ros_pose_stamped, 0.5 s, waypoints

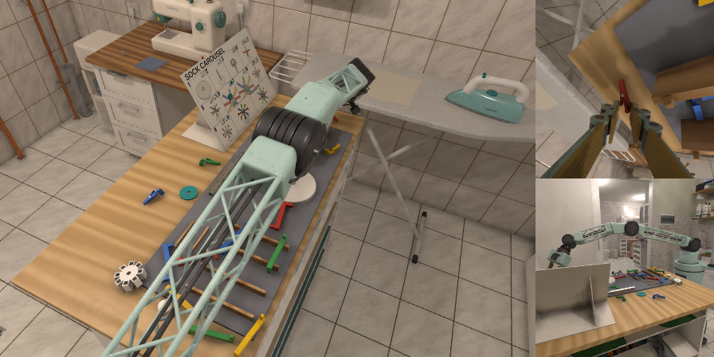R 1292 -211 899, 60 21 -78, -60 76 -26, 22. Base. Camera 70 -247 1726, 68 15 -72, 24 -97 3
pose: {position: {x: 1.2919, y: -0.2114, z: 0.8992}, orientation: {x: -0.349, y: 0.875, z: -0.016, w: 0.334}}
gripper: {position: 0.0220}
base: {forward: 0.0000, left: 0.0000, turn_left: 0.000}

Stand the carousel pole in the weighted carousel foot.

pose: {position: {x: 1.1893, y: -0.2000, z: 0.9852}, orientation: {x: -0.393, y: 0.861, z: 0.006, w: 0.322}}
gripper: {position: 0.0002}
base: {forward: 0.0001, left: 0.0002, turn_left: 0.000}
